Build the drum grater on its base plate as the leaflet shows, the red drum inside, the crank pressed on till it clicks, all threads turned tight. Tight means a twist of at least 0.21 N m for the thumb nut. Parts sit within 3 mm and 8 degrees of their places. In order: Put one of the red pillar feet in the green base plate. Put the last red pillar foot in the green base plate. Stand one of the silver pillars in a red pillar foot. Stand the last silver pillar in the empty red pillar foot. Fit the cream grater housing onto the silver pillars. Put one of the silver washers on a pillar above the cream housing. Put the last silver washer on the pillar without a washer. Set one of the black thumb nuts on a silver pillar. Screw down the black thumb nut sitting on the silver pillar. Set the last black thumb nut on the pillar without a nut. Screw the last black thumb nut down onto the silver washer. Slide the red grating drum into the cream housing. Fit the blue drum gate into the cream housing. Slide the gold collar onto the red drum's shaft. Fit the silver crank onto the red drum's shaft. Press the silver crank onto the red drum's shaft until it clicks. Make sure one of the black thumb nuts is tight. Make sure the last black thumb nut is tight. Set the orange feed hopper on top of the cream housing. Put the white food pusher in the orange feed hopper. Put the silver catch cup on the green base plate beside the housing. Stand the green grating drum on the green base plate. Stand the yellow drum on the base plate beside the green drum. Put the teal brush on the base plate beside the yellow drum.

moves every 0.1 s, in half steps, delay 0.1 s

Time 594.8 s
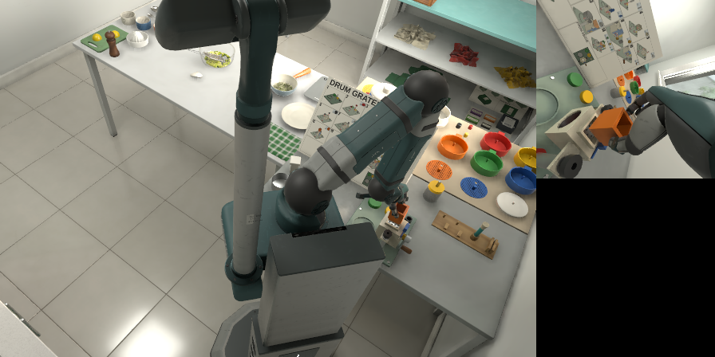C552 R624774440538590481557493582027t516517624i516575625m506545564e589638424

hold
hold
R500500500
hold
hold
R500500500
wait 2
R500504500502502501500
R501506498504504501500
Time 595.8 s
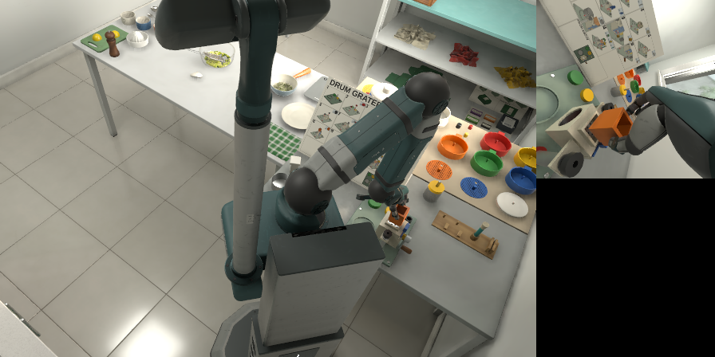C552 R625775440539590481557493582027t516517624i516575625m506545564e590640424

R501508498
R500508500
R496506499
R494502500
R494500500
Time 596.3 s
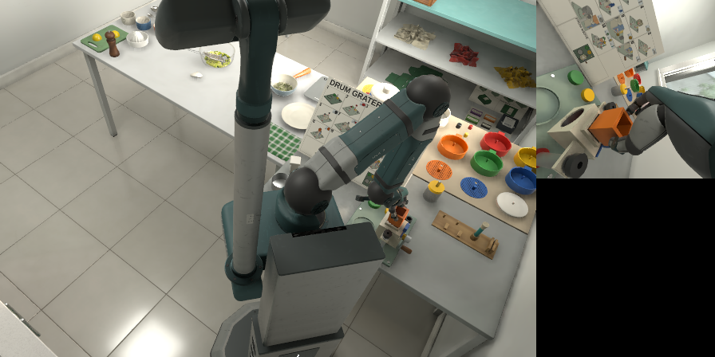C552 R624777440538591481558493581027t516517624i516575625m506545564e591642424

R494500500
R498502499499500502500
R502504501497500503500
R504504501496500505500
R504504501496500505500
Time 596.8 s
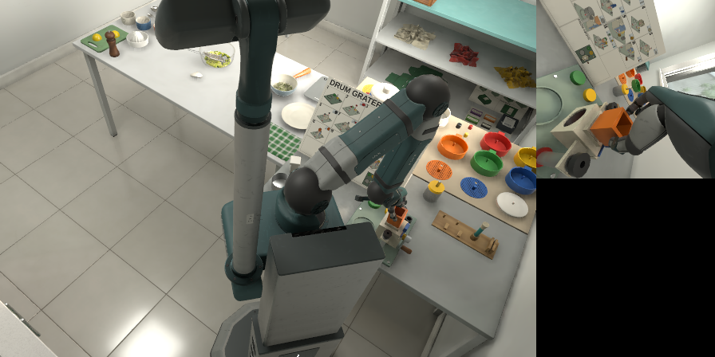C552 R624778440537591481558494581027t516517624i516575625m506545564e591642424

R506502502497500508500
R506502502497500508500
hold
hold
R500500500500500500500
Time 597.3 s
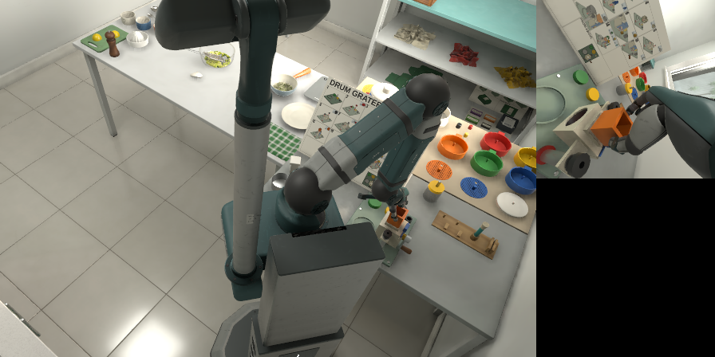C552 R625778440532592478558499581027t516517624i516575625m506545564e590641424

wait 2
R501504498499500502500
R503508499
R504510499497500503500
R504508499t500508499i500491499m500500499
R504504499499500502500t500503500i500497500
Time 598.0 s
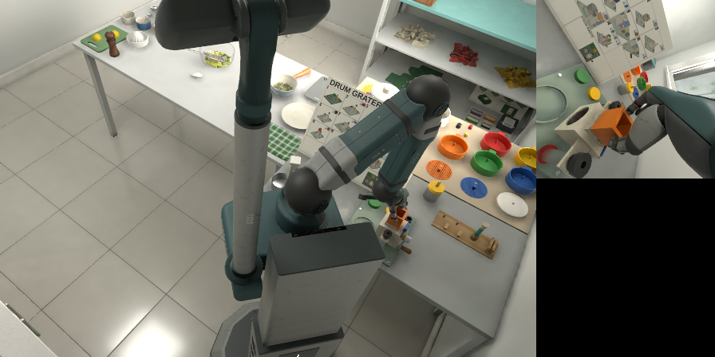C552 R625780440531592477558500581027t516517624i516575625m506545564e591642424

Rt500499500i500501500m500500501
R500500500t500497500i501503500m500500501
Rt500495500i500505500
Rt500495500i500506500m500499504
Rt500497500i500504500m500499507
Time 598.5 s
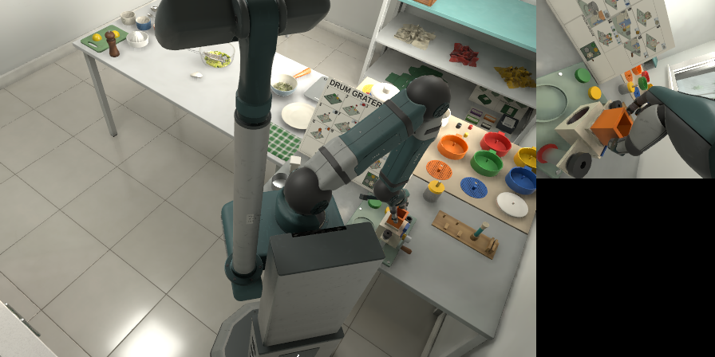C552 R626780440530592477558501581032t516514624i516578625m506545564e591642424

Ri500502500m500499507
Rm500500506
Rm500500504
hold
hold
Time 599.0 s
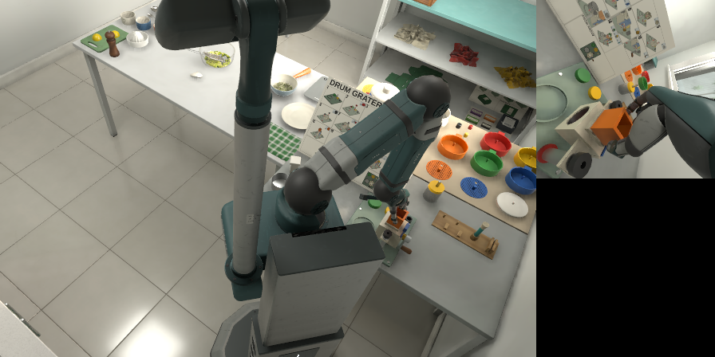C552 R626780440530592477558501581036t516511624i515582625m506544573e591642424

R500478500
R494460504
R477462521501496503500
R457478542504492506500
R438496565506488507500
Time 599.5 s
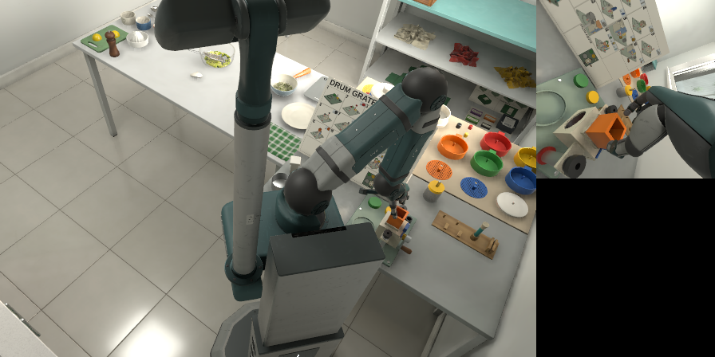C552 R623774443530593479557501582036t516511624i515582625m506544574e587636423

R422512580508484507500
R413524587507480509500
R411530591507480511500
R411534593507480511500
R409536592507480511500
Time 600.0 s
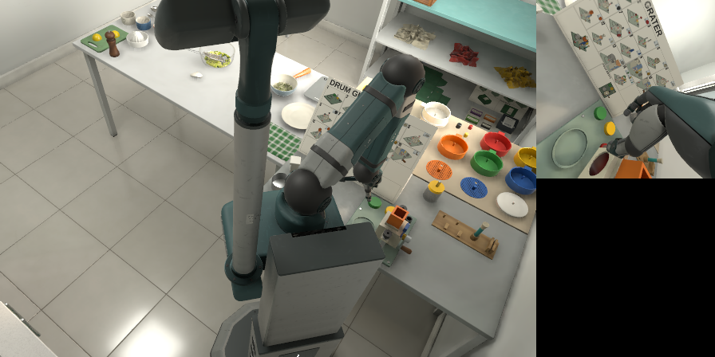C552 R603779463525596488543500590036t516511624i515582625m506544574e579638438

R409536592507482511500
R409538592507482511500
R409538590504482512500
R409538590504484512500
R409538592504486512500
